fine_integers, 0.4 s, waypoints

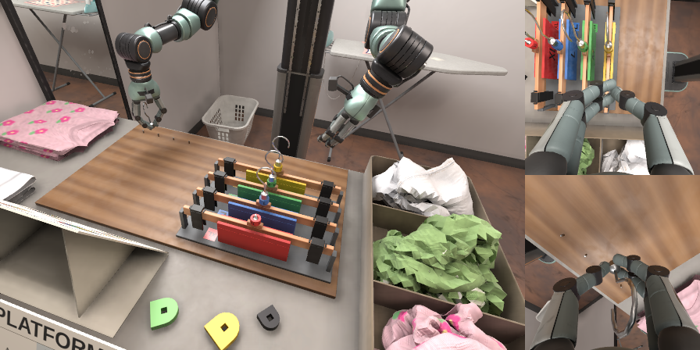R 508 -377 922, -1 1 -100, 76 -65 -1, 4, tips 0 -11 144, 12 9 145, -12 12 147. L 587 181 1046, 1 -42 -91, -100 0 0, 0, tips 0 6 144, 12 -3 146, -12 -3 146. Base. Camera 1177 173 1397, -74 -18 -64, -29 96 6
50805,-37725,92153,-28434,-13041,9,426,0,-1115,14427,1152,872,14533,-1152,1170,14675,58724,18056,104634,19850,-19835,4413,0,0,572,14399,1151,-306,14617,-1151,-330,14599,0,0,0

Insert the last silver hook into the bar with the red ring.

52447,-34631,93986,-21473,-22707,-82,0,0,50,13927,1152,140,14227,-1151,-185,14081,58694,18033,104660,19845,-19832,4422,0,0,541,14352,1152,-206,14578,-1151,-211,14555,-3,-9,-3
